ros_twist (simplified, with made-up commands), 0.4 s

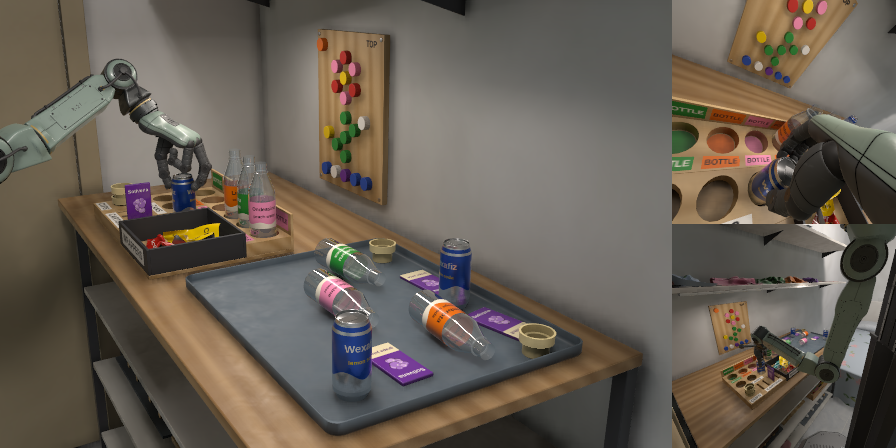R 495 -219 112, -2 -2 -100, 27 -96 1, 45, tips 20 22 149, 31 86 150, 8 86 150, -14 52 67. Base. Camera -825 -1163 523, 87 38 -31, 40 -92 0

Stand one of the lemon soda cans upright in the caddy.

twist: {linear: {x: 0.000, y: 0.000, z: -0.005}, angular: {x: 0.00, y: 0.00, z: 0.00}}
gripper: {position: 0.030}
thumb: {thumb_x: 0.000, thumb_y: 0.000, thumb_z: 0.000}
index: {index_x: 0.000, index_y: 0.000, index_z: 0.000}
middle: {middle_x: 0.000, middle_y: 0.000, middle_z: 0.000}
ring: {ring_x: 0.000, ring_y: 0.000, ring_z: 0.000}
cmd_vel: {linear: {x: 0.000, y: 0.000}, angular: {z: 0.000}}
